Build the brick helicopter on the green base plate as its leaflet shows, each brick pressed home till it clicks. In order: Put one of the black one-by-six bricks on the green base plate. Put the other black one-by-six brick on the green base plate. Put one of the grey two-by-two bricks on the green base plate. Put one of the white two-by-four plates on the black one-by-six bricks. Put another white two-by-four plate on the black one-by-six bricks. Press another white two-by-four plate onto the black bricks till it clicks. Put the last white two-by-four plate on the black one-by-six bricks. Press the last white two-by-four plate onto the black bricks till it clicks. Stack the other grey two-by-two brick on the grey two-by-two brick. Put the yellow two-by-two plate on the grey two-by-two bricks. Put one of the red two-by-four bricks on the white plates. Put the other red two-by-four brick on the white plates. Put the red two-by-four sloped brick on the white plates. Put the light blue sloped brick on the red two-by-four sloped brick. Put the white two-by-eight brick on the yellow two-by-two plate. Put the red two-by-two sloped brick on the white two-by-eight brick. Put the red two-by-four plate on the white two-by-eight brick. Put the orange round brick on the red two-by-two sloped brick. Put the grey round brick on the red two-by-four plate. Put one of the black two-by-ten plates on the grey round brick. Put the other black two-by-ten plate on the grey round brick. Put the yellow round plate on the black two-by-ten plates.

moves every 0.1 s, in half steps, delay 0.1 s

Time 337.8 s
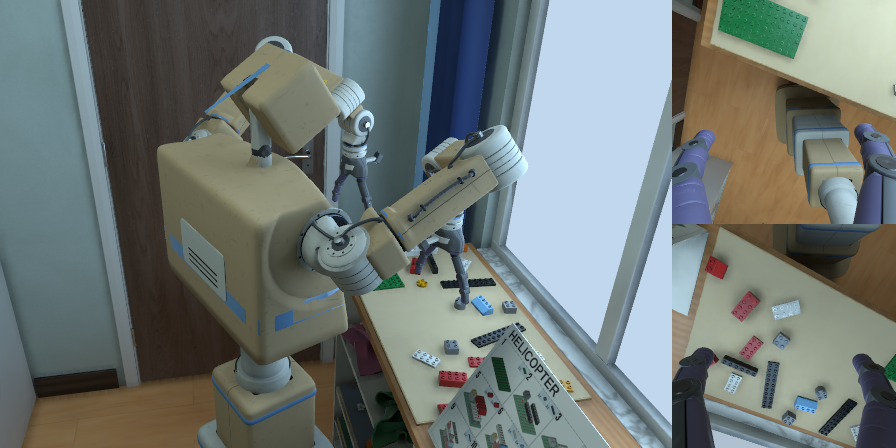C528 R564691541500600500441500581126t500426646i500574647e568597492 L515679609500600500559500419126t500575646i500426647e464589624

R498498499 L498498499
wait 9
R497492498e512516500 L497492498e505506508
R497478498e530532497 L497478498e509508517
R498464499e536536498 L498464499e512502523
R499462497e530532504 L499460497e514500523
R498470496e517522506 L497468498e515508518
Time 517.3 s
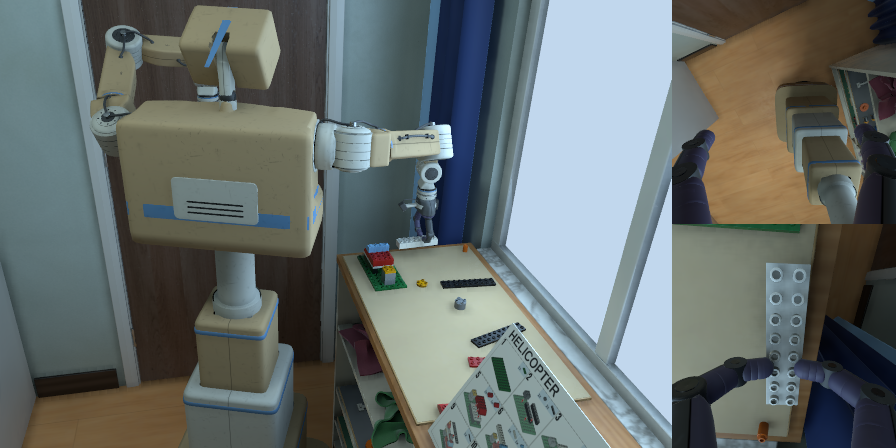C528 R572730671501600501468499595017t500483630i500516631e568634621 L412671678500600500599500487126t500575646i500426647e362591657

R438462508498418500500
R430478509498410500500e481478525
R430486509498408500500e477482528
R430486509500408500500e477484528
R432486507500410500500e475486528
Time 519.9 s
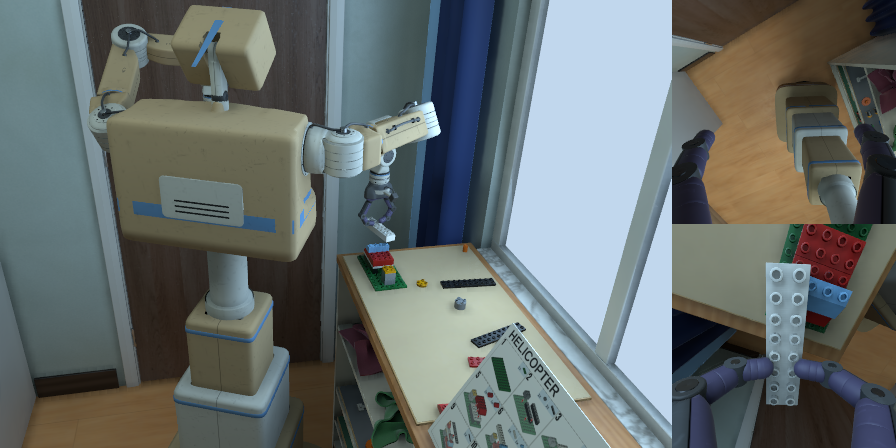C528 R537721664500600500412500452017t500483631i500516631e554624620 L416671679500600500597500477126t500575646i500426647e365591664

B489524434
B491521442
B493517455
B495511471
hold
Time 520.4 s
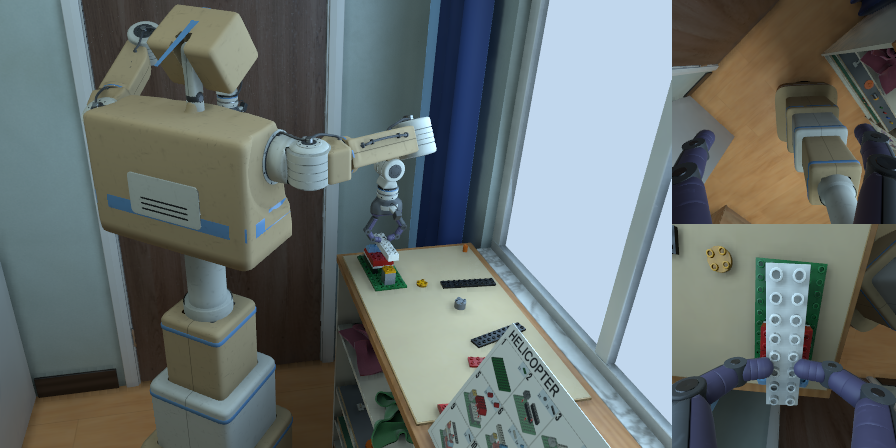C528 R540721638500600501404500473017t500483631i500516631e548625591 L426671679500600500590500456126t500575646i500426647e373591676

hold
hold
hold
hold
hold
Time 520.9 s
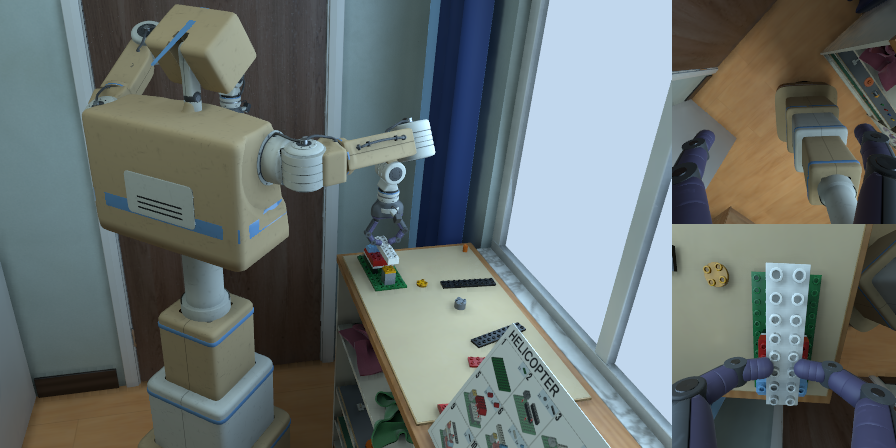C528 R541721636500600500403500475017t500483631i500516631e547625588 L427671679500600500589500454126t500575646i500426647e374591677

R497502495
R498506494500502500500
R498506494
R500504496
R498502497
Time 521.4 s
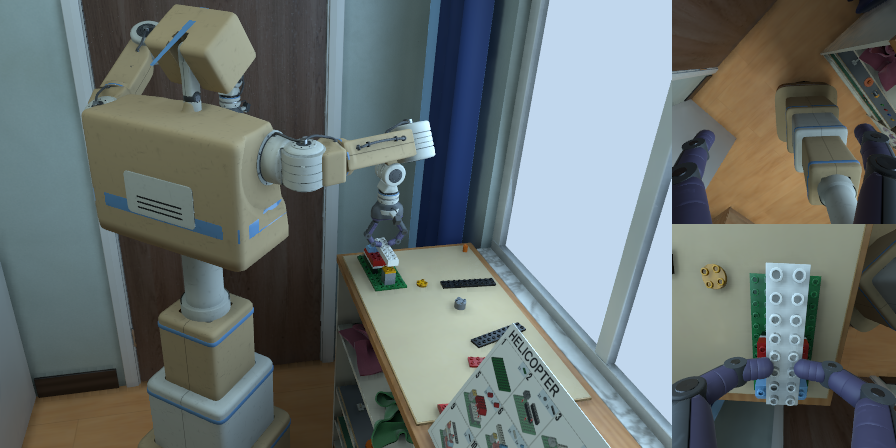C528 R541723635500600500403500475017t500483631i500516631e547625588 L427671679500600500589500454126t500575646i500426647e374591677

R497500499
hold
R497498499
hold
R498498497
hold
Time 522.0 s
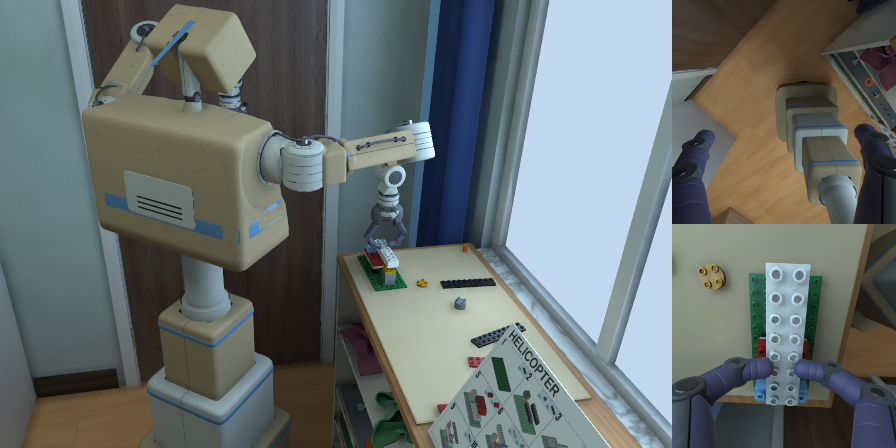C528 R541724635500600500403500475017t500483631i500516631e547626588 L427671679500600500589500454126t500575646i500426647e374591677

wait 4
R498496497
hold
hold
R499498498
hold
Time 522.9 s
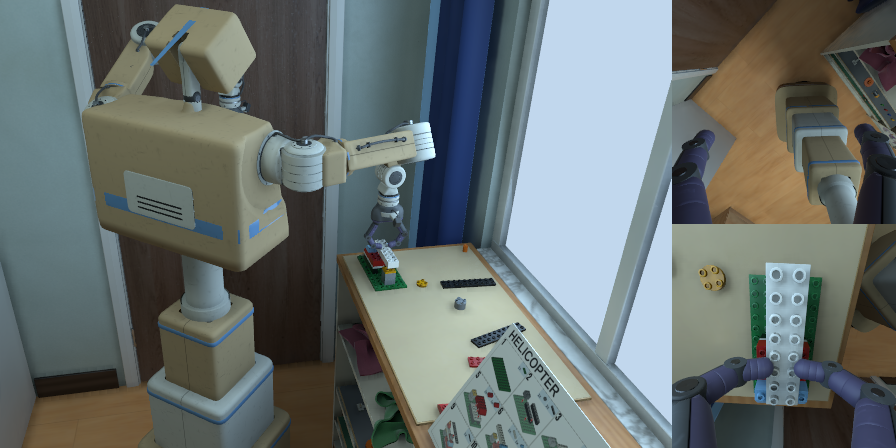C528 R541724635500600500403500475017t500483631i500516631e547626588 L427671679500600500589500454126t500575646i500426647e374591677

hold
R497498499
R497502499
R497508499
R497510499
R496512500
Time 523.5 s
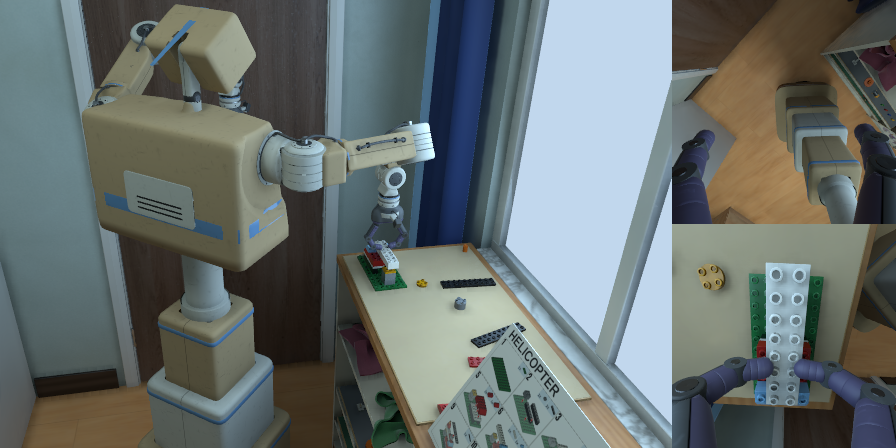C528 R541725635500600500403500476017t500483631i500516631e547627589 L427671679500600500589500454126t500575646i500426647e374591677

R497510502
R498508501502500499500
R497504499
R496502498
R496502498
